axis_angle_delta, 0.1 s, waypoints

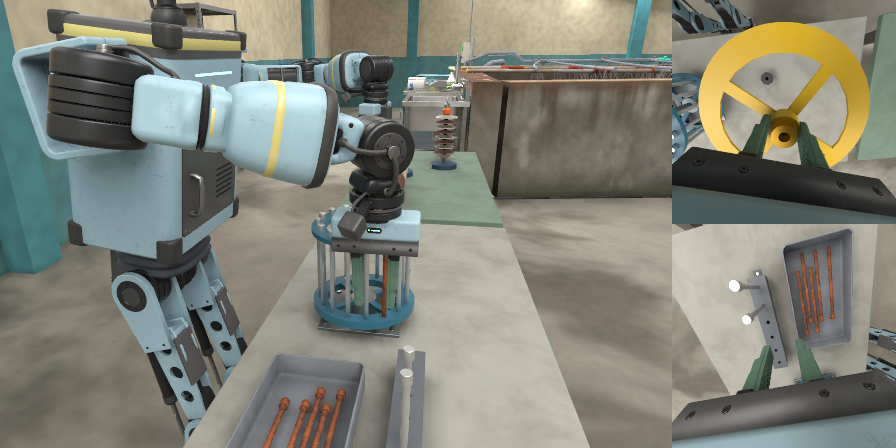R 491 -381 257, 0 0 -100, -100 -2 0, 32. L 393 361 325, -1 0 -100, 33 95 0, 37. Base. Camera 559 -950 571, -20 92 -34, 98 20 -1

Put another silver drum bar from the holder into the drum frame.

right position: 4.4 -3.5 -1.2; rotation: -0.99 -0.12 -0.07 0.9
left position: 0.0 -0.1 0.1; rotation: -0.33 -0.94 0.13 0.9; gripper: 2.8
base: -0.1 0.0 0.0
